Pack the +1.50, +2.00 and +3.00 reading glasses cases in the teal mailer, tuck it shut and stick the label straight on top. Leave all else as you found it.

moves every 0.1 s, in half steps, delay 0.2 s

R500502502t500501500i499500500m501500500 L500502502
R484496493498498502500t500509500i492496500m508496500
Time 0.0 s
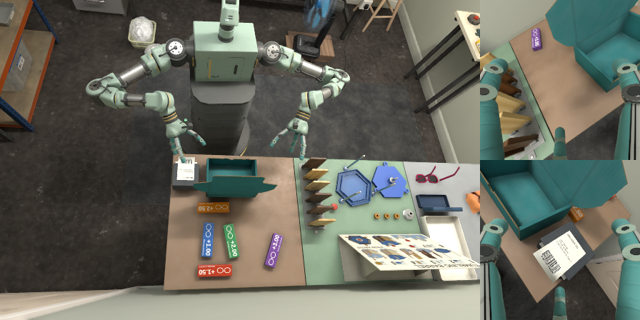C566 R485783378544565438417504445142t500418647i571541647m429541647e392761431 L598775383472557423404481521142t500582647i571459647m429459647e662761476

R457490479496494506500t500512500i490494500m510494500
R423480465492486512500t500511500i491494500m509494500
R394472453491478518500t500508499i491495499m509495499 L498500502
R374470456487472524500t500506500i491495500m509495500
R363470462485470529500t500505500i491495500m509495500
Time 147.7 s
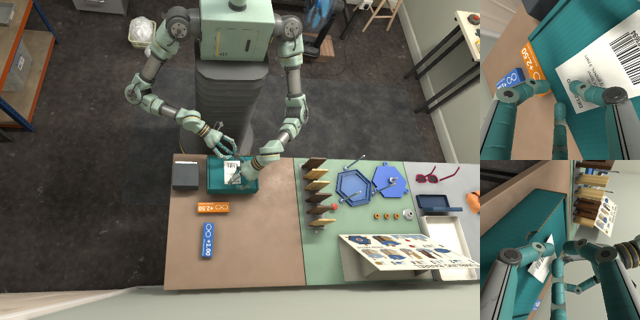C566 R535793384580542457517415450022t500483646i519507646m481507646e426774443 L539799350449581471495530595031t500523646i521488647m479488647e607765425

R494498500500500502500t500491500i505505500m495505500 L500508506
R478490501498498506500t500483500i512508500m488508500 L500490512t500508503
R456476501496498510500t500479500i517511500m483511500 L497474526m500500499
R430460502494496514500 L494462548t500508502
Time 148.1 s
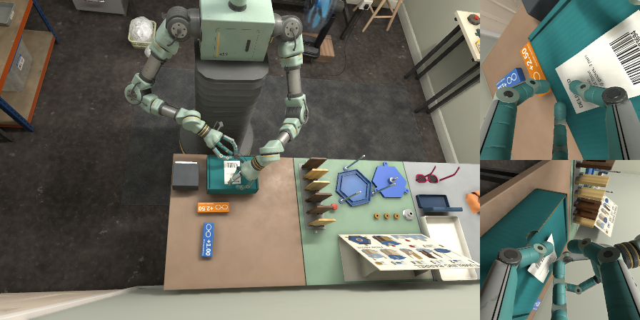C566 R534793384580542457518415450034t500475646i522512647m478512647e426773442 L539799350449581472495530595032t500524647i521488647m479488647e607765425

R412448505493494518500i507505500m492505500 L488462568t500501500
R398440505493494520500m497502500 L487480582t500495498
R396440507493492522500m500501500 L485502585t500494498
R398440505493494522500 L488524572t500495498
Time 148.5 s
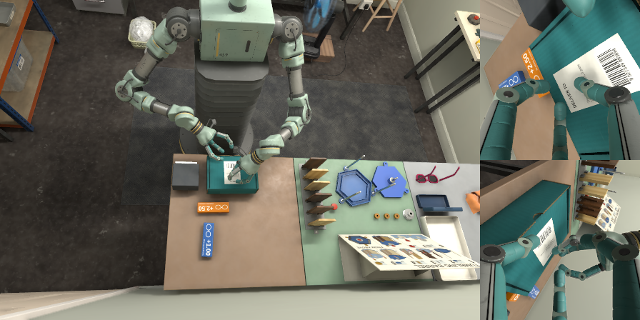C566 R522786384577548457527415454064t500460647i535520647m465520647e414763441 L538794359450581471495531595035t500529649i521488647m479488646e611765428

R410448505495494520500 L492536554m500500501
R428460504495496516500 L497538532498500500500
R450472504496496510500 L499536516
L500528506
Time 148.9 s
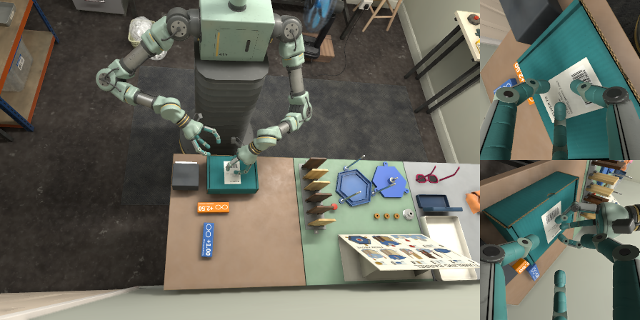C566 R507778384572554458537418457064t500460647i535520647m465520647e402748440 L536798368450582471495531595032t500524647i521488647m479488647e613769434

R488492502 L502520502504500502500
L504514500510500506500
R500502500500500502500 L504514498514500506500m499500500
L504512496512500506500m498501500
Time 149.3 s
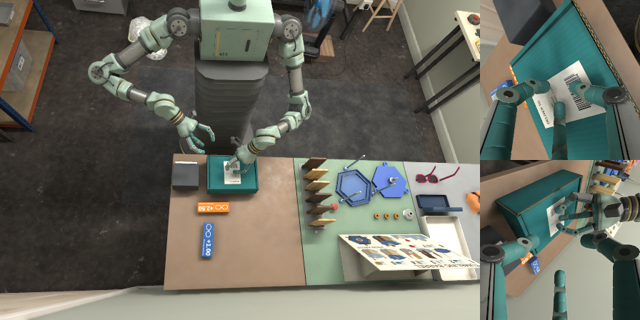C566 R504775385572556458539418459064t500460647i535520647m465520647e399743441 L536800369449581471495531595030t500522646i521488647m480487647e613770435

Lt500503501
R502502502 Lt500503502m496501501
Lm495501502
Lm494501502
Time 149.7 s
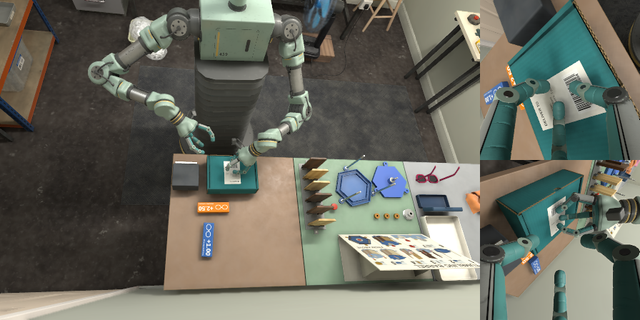C566 R503776384571556458540418459064t500460647i535520647m465520647e399743441 L536800368447581476494525597030t500523646i521488647m482488645e613769434

hold
L502504502498500498500t500510501i506497500m487497501
L502488504492500494500t500521501i513493500m477492501e498500500
L508470508488500492500t500525500i513493500m473490500
L529448515t500523499m475489500
L549432520492500496500t500508499m482492499
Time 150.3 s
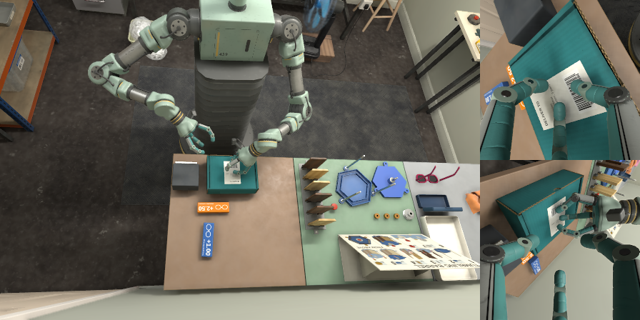C566 R503776384571556458540418459064t500460647i535520647m465520647e399743441 L536800368447581476495525597040t500529647i525486647m478487645e613769433

L565420524t500496500m500498501
L573418528t500491501m509502501
L577418525m511503501
L571424526t500496500m508503500
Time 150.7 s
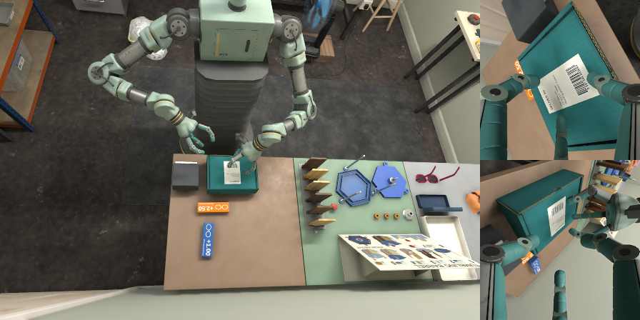C566 R503776384571556458540418459064t500460647i535520647m465520647e399743441 L541791370449581472496530595076t500547646i534481647m454476646e619766434

L561436522e558454502
L545452517e540466503
L528472511
hold
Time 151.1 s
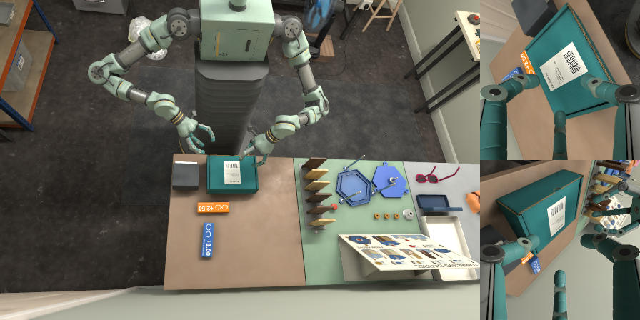C566 R504776384571556458540418459064t500460647i535520647m465520647e399743441 L553777374449581471495531595064t500540647i534480647m465480646e633757435

hold
hold
hold
hold
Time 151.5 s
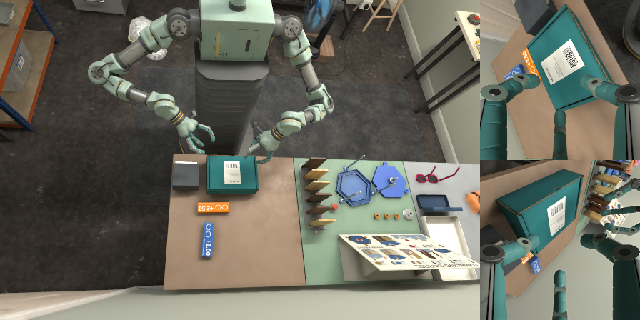C566 R504776384571556458540418459064t500460647i535520647m465520647e399743441 L556775375449581472496531595064t500540647i534480647m465480646e634755435

hold
hold
hold
hold
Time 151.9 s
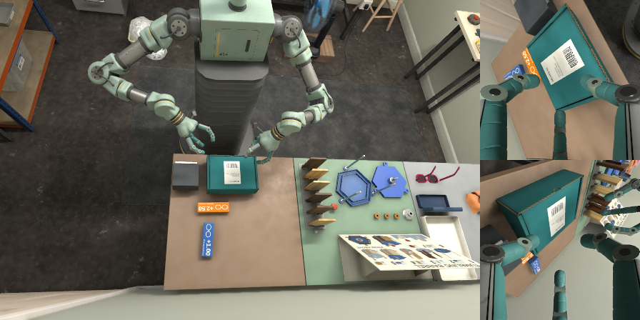C566 R504776384571556458540418459064t500460647i535520647m465520647e399743441 L556775375449581472496530595064t500540647i534480647m465480646e634755435

hold
hold
hold
hold
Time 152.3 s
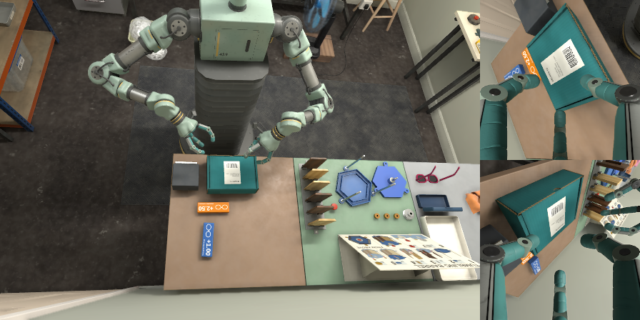C566 R504776384571556458540418459064t500460647i535520647m465520647e399743441 L556775375449581472496530595064t500540647i534480647m465480646e634755435

done
